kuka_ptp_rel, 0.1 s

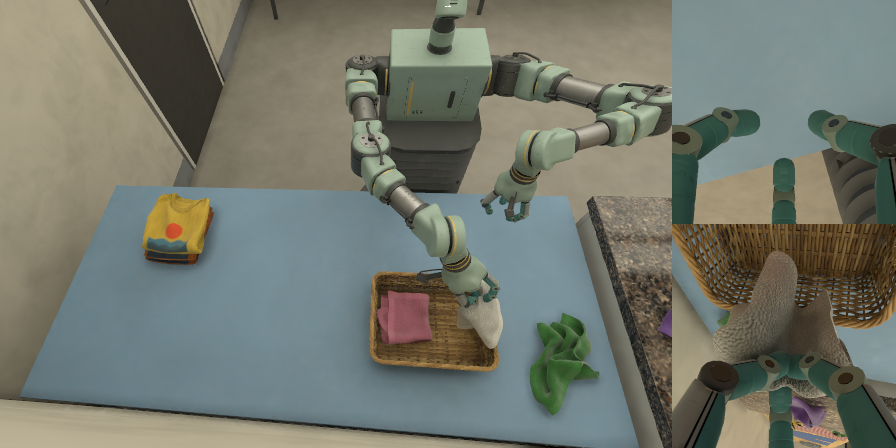R joints 100 -1 -91 38 -93 81 44, 690 83 995, 23 46 -86, -87 49 3, 4, tips 0 -2 145, 1 7 146, -19 8 144. L joints 116 40 -101 113 -104 106 -42, 435 176 989, 0 0 -100, 18 -98 0, 41, tips 0 29 147, 25 -14 147, -24 -14 147. Torso joints 280. Base. Camera 978 -167 1835, -49 -10 -87, -8 99 -7

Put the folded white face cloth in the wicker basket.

R: PTP_REL {A1 0.22, A2 0.52, A3 -0.16, A4 0.44, A5 -0.11, A6 0.22, A7 -0.15}
R: GRIP(35.5)
L: GRIP(41.7)
